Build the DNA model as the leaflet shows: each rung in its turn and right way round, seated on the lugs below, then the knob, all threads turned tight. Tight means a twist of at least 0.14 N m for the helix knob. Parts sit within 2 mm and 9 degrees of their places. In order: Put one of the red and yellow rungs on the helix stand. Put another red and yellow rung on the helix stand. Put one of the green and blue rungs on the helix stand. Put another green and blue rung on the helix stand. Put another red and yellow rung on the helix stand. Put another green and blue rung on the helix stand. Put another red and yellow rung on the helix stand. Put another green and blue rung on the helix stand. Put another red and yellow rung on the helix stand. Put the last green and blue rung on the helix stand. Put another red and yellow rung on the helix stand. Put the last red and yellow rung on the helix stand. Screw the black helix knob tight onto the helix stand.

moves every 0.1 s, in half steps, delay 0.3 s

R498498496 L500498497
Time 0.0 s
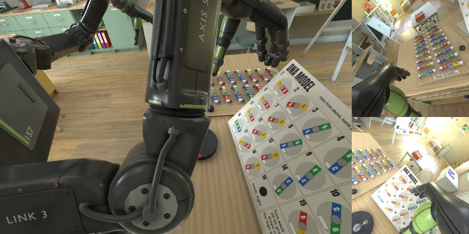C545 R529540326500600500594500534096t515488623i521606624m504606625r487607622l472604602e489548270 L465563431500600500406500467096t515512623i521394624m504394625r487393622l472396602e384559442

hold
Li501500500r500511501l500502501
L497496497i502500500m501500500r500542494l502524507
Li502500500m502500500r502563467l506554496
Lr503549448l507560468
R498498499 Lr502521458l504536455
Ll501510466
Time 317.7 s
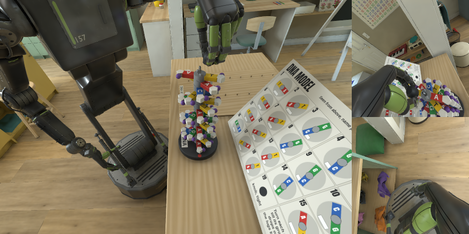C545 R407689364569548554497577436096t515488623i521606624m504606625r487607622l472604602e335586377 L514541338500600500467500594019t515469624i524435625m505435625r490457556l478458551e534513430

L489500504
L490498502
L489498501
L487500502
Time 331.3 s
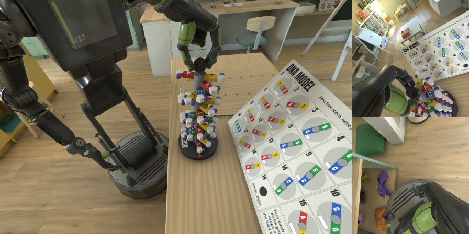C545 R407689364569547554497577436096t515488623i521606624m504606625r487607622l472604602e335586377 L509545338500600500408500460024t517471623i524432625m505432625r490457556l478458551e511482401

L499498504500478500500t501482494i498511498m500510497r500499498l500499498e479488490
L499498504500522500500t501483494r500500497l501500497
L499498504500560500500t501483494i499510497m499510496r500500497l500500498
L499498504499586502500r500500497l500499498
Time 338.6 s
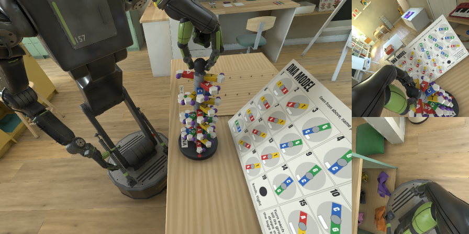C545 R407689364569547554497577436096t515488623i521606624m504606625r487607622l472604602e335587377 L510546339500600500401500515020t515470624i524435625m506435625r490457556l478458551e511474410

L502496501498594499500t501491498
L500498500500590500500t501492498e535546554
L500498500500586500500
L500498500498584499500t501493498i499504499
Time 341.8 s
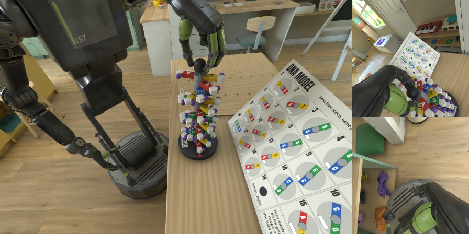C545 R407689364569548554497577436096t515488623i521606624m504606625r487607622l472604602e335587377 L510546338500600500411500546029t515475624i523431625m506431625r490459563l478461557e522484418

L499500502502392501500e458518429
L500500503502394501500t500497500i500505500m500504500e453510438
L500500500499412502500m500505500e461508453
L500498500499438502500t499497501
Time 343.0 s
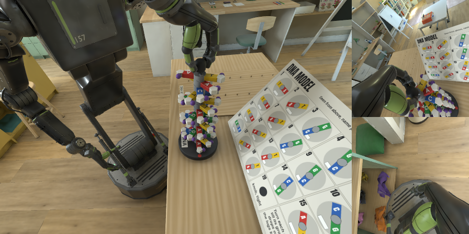C545 R407689364569547554497577436096t515488623i521606624m504606625r487607622l472604602e335586377 L510546338500600500417500445020t515470624i524435625m506435625r490460563l479461557e506480396

L500496503498598499500t501487496i499509497m500506498l500500498
L500496503500598500500t500489497i499508498m500505499r499499497l500500498e549518583
L500496503500598500500t500495499i499505499m500502500l500499498
L500496503500596500500
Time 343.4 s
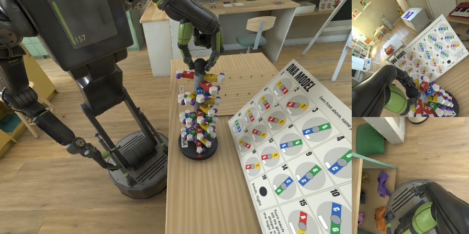C545 R407689364569547554497577436096t515488623i521606624m504606625r487607622l472604602e335587377 L510546338500600500403500524019t515470624i524435625m506436625r491460560l479460554e517478415

L500498503500594500500m500503499r500499499l500499499e537540570
L500498503500590500500t500495499l500499499
L502498504500586500500t499496499i500505499m500502499r500499500l500499500
L503498503500584500500t499497499i500504499l500500501
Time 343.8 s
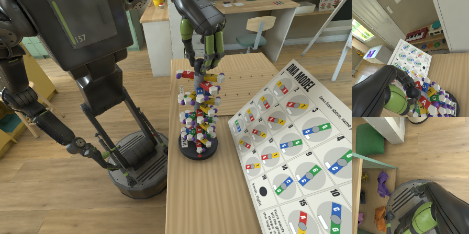C545 R407689364569548554497577436096t515488623i521606624m504606625r487607622l472604602e335586377 L510546338500600501436499577021t515471624i524435626m506435625r490459557l479459552e524483427

L502498501500584500500m500501499r500500501e525568508
L502498501500586500500r500500502l501501502e526594486
L503500503502588501500t499496499i499505499m500502499e519596466
L503500503502592501500t499495499
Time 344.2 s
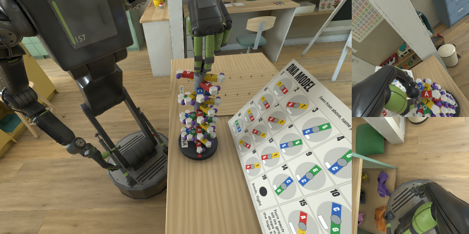C545 R407689364569548554497577436096t515488623i521606624m504606625r487607622l472604602e335586377 L510546339501600501496500600021t515471624i524435626m506435625r490458557l478458552e530493436

L500500503502598501500t499494499i499507498m500504499r500500499l500500499
L499500502502600501500t499494499i499508498r500499498l500499498
L499502502503594500500t500496499i499506498m500503499l500500499e477508416
L499500502503576500500t501499500i500501500m500501500r500500501l500500501
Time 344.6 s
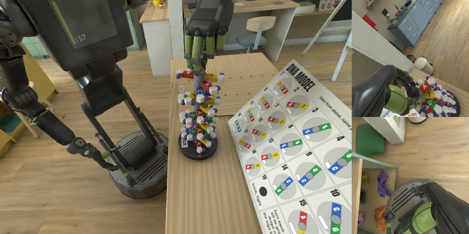C545 R407689364569548554497577436096t515488623i521606624m504606625r487607622l472604602e335586377 L510545338501600499565500576021t515470624i524434626m506435625r490458559l479459554e533512426

L500500503503556500500t501501500i500498500m500498500
L499500504502530501500t500503500i500496500m500496500
Lt500503500m500496500
hold
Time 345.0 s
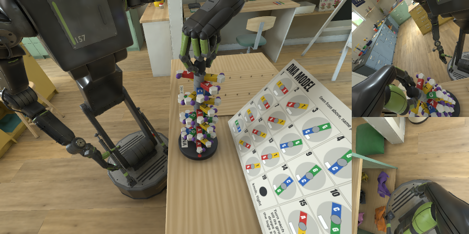C545 R407689364569547554497577436096t515488623i521606624m504606625r487607622l472604602e335587377 L510545338500600500597500524021t515471624i524434626m506435625r490458558l478459553e529513411

Li500498500r500500502l500500502
Lt500501500i499500500r500500503
Lt500502500r500500503l501502503
L497498500l501502503
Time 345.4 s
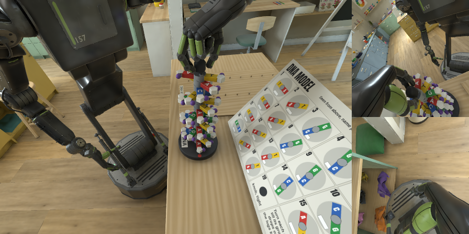C545 R407689364569548554497577436096t515488623i521606624m504606625r487607622l472604602e335587377 L510546338499600500599501516028t515474624i524430626m506431625r490458559l478459554e528513410

L497498500r500500502l501501503
Ll500500502
Lr500500502l500500502
Lr500501501
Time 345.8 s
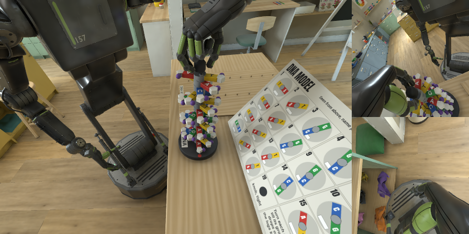C545 R407689364569548554497577436096t515488623i521606624m504606625r487607622l472604602e335587377 L510546338500600500599500516030t515475624i523430626m506431625r490458562l479461557e528513410

hold
L499498502498486499500r500501501
L499498502498464499500
L502498504500436500500r500501501e523496562
L502498504500412500500
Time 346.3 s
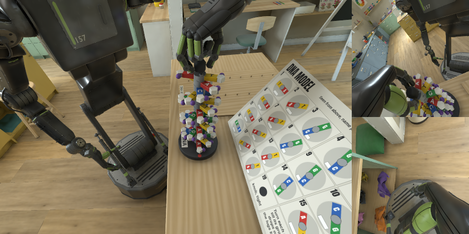C545 R407689364569548554497577436096t515488623i521606624m504606625r487607622l472604602e335587377 L510546338500600500598500517030t515475624i523430626m506431625r490459565l479461560e528513410

L499496504500398500500
L497496503497396500500e511464579
L496494502497400500500
L496496502497408500500e494444543
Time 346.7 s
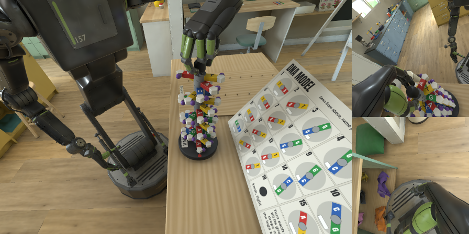C545 R407689364569548554497577436096t515488623i521606624m504606625r487607622l472604602e335587377 L510546338501600501570499572030t515476624i523430626m506431625r490460566l479461560e533512426

L496498499499412502500
L496496499499414502500
L496498499499414502500
L497498500499410502500e476446466
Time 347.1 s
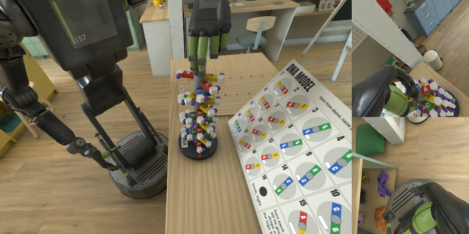C545 R407689364569548554497577436096t515488623i521606624m504606625r487607622l472604602e335587377 L510546339501600501515499599030t515476624i523430626m506431625r490460566l479461560e533504435

L498498499500402500500
L497496497500396500500
L497498497500392500500e456456414
L498498499500392500500
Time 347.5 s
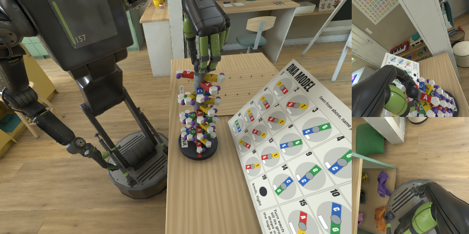C545 R407689364569548554497577436096t515488623i521606624m504606625r487607622l472604602e335587377 L510546339500600500452499588030t515476624i523430626m506431625r490460566l479461560e530493432

L498500499502392501500
L497500500502390501500e449492410
L497500500502390501500
L497498500502392501500e443496426
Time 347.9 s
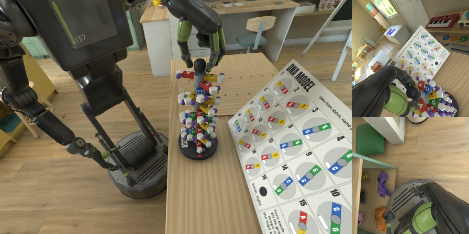C545 R407689364569547554497577436096t515488623i521606624m504606625r487607622l472604602e335587377 L510546338500600500404500528030t515476624i523430626m506431625r490460566l479461560e521484415

L499502502500392503500e439492433
L500498500499402502500t500496500i500506499m500505500e450498445
L499496502500424500500
L500498503502460501500i500501500m500500499e477500477
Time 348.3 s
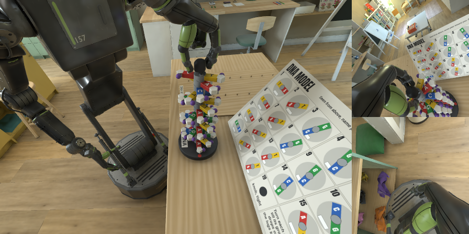C545 R407689364569547554497577436096t515488623i521606624m504606625r487607622l472604602e335587377 L509546338500600500414500450030t515476624i523430626m506431625r490460566l479461560e510483398

L499500502500506500500t500498499i500503499m500502498l500500499
L496498502500546500500t501491498i499506499m500505498r500500498l500500498e499472523
L497498503500576500500t501484495i499510497m500509497r500500497l501500497
L500496503500594500500t501483495i498511497m500509497r500500497
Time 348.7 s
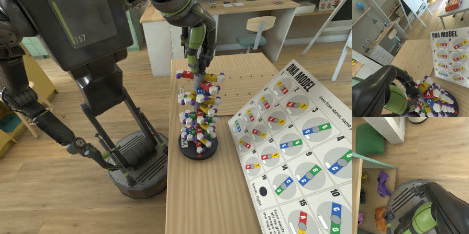C545 R407689364569547554497577436096t515488623i521606624m504606625r487607622l472604602e335586377 L510546338500600500444500417024t515472624i524432626m506432625r490460566l479461560e502483390

L499496502500600500500t501483495i498513497m500510497r500500497l501499497
L499496502500600500500i498512497r500500497
L499496502500598500500t501484495r500500497l500500498
L499496502499598502500t501486495i499510497m500508497r500500497l500500498
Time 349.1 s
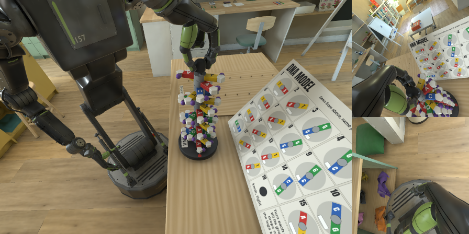C545 R407689364569547554497577436096t515488623i521606624m504606625r487607622l472604602e335587377 L509546338500600501408500461019t516468623i524434625m506434624r490460563l479461557e504478397

L500496500499598502500t501489497i499508498m500506498l500500498
L500496500498598499500t500491497i499507498r500499498l500499498e549522583
L499496502498598499500t500492498i499506499m500505499l500499498
L499496502500596500500t500496499i499503499m500502499r499499498
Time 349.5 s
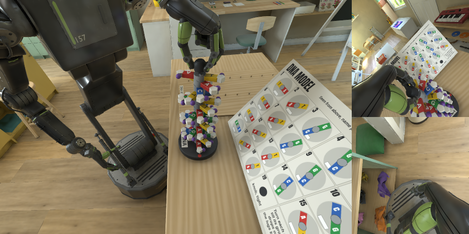C545 R407689364569548554497577436096t515488623i521606624m504606625r487607622l472604602e335586377 L509546338499600501406499533019t515469624i524434625m506435625r491460559l479460554e514477412

L500498500500592500500r499499499l500499499e534544562
L502498501500588500500t500497499i500503499m501502499r499498499l500499500
L500498503500586500500t501495499r500499500
L500498500498584499500t500492498i499504499r500499500
